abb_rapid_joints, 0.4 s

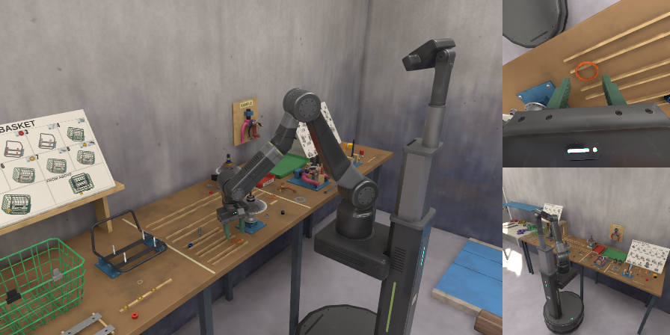R joints -59 42 89 -4 53 81, 371 369 41, 1 -10 -100, 33 94 -9, 52. Torso joints 445. Base. Camera -481 1251 812, 61 -70 -38, -76 -65 -1
MoveAbsJ [-59.0,42.4,89.0,-4.0,53.2,81.0], vmax, fine, tool0;
g_MoveTo 52.0;
Set_torso [444.8];
Set_base [0.0,0.0,0.0];

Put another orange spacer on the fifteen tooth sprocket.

MoveAbsJ [-59.2,44.8,89.5,-4.5,50.7,81.4], vmax, fine, tool0;
Set_base [0.0,0.1,0.0];
